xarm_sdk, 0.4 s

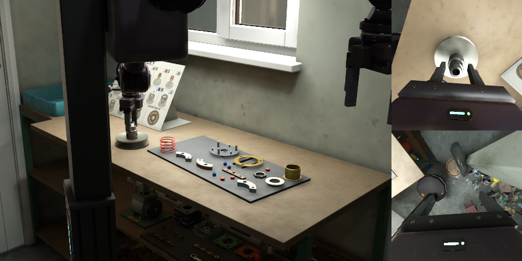R 343 -494 1227, 0 0 -100, 0 -100 0, 110. L 135 632 875, 0 0 -100, 56 83 0, 53. Base. Camera -236 -1201 1466, 31 90 -31, 94 -33 0
right.set_servo_cartesian([343.2, -494.3, 1227.1, -180.0, 0.1, 0.0])
right.set_gripper_position(850)
left.set_servo_cartesian([134.9, 631.7, 875.5, 180.0, -0.1, 145.7])
left.set_gripper_position(413)
base.move(0.0, 0.0, 0.0)

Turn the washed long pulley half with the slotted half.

right.set_servo_cartesian([343.3, -494.3, 1227.1, -180.0, 0.1, 0.0])
left.set_servo_cartesian([134.4, 631.5, 875.1, 179.8, -0.1, 145.7])
left.set_gripper_position(104)
base.move(0.0, -0.1, 0.0)
